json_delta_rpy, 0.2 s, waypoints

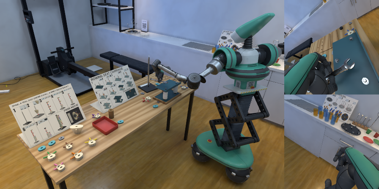R 547 -363 169, 27 22 -94, 64 -77 1, 34, tips 16 13 110, 15 80 110, 6 44 74, -10 40 66, -21 39 60. L 310 614 163, -1 3 -100, -76 65 3, 3, tips 17 -34 106, 18 -58 108, 7 -45 63, -10 -43 56, -22 -42 51. Base. Camera -1167 1261 940, 83 -27 -49, -30 -95 1

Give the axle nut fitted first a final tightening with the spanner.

{"right": {"position": {"x": 0.2, "y": -0.5, "z": 0.0}, "grip": 0.36, "thumb": {"thumb_x": 0.0, "thumb_y": 0.1, "thumb_z": 0.0}, "index": {"index_x": -0.1, "index_y": -0.1, "index_z": -0.1}, "middle": {"middle_x": 0.2, "middle_y": -0.1, "middle_z": 0.4}, "ring": {"ring_x": -0.1, "ring_y": 0.1, "ring_z": -0.7}, "little": {"little_x": -0.4, "little_y": -0.1, "little_z": -0.6}}, "left": {"position": {"x": 8.3, "y": -6.9, "z": 0.0}, "rotation": {"roll": 1.2, "pitch": 0.0, "yaw": -31.1}, "grip": 0.01, "thumb": {"thumb_x": 0.3, "thumb_y": -4.7, "thumb_z": -2.3}, "index": {"index_x": 0.8, "index_y": 5.2, "index_z": -3.0}, "middle": {"middle_x": 0.0, "middle_y": 0.9, "middle_z": 0.8}, "ring": {"ring_x": -0.1, "ring_y": -0.3, "ring_z": -0.1}, "little": {"little_x": 0.4, "little_y": 0.0, "little_z": -0.1}}, "base": {"forward": 0.2, "left": 0.1, "turn_left": 0.0}}
